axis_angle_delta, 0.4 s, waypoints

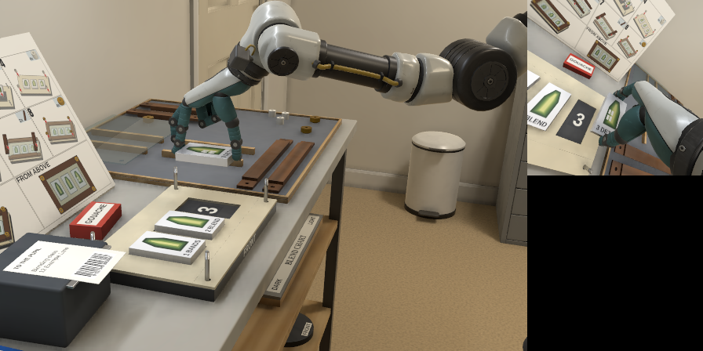R 665 -285 106, 0 0 -100, 87 -49 0, 86, tips 15 -5 124, 23 98 127, 6 96 125, -10 43 56, -22 42 51. Base. Camera 770 700 434, -19 -92 -35, -98 19 3

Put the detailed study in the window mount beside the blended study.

rotation: -0.18 -0.32 0.93 0.7; gripper: 7.2; thumb: 0.0 1.1 0.2; index: 0.0 0.0 0.0; middle: 0.0 -0.7 0.0; ring: 0.0 -0.1 0.0; little: 0.1 0.0 0.0
base: -1.4 2.1 2.7
